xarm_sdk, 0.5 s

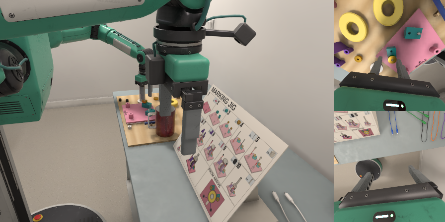R 423 -548 385, 0 0 -100, 0 -100 0, 110. L 543 286 83, 0 1 -100, -85 -53 0, 42. Base. Camera 313 -871 579, 26 86 -44, 96 -27 2
right.set_servo_cartesian([423.5, -548.5, 384.8, -179.9, 0.1, 0.0])
right.set_gripper_position(850)
left.set_servo_cartesian([542.5, 286.5, 82.8, -179.7, 0.7, -58.2])
left.set_gripper_position(322)
base.move(0.0, 0.0, 0.0)

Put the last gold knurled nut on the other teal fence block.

right.set_servo_cartesian([424.7, -548.6, 384.2, -179.9, 0.0, 0.0])
left.set_servo_cartesian([587.3, 302.9, 82.0, -179.5, 3.7, -29.8])
base.move(0.0, 0.1, 0.0)
